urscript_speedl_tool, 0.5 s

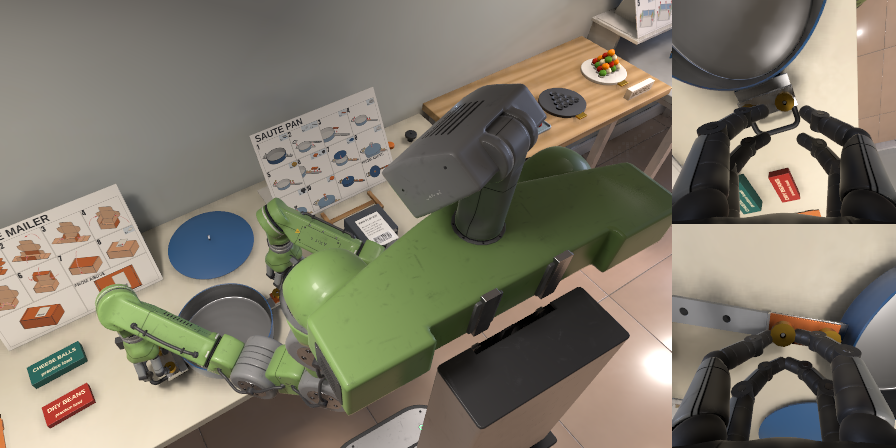R -170 1156 774, 0 100 0, -71 0 -71, 18, tips 18 -17 145, 18 16 146, -18 5 145, -18 -4 145. L -459 1124 525, 0 100 0, 24 0 -97, 33, tips 18 24 146, 18 -25 146, -18 -24 147, -18 24 147. Base. Camera 2041, -3 77 64, 100 3 0

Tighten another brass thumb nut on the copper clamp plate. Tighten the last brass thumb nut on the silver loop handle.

speedl(in_tool([0.002, -0.008, 0.000, 0.00, -0.01, 0.42]), a=5) # right
rq_move(249) # right
set_thumb([0.000, 0.000, 0.000]) # right
set_index([0.000, 0.000, 0.000]) # right
set_middle([0.000, 0.000, 0.000]) # right
set_ring([0.000, 0.000, 0.000]) # right
speedl(in_tool([0.000, 0.000, 0.000, 0.00, 0.00, 0.00]), a=5) # left
rq_move(190) # left
set_thumb([0.000, 0.000, 0.000]) # left
set_index([0.000, 0.000, 0.000]) # left
set_middle([0.000, 0.000, 0.000]) # left
set_ring([0.000, 0.000, 0.000]) # left
set_base([0.000, 0.000, 0.000])
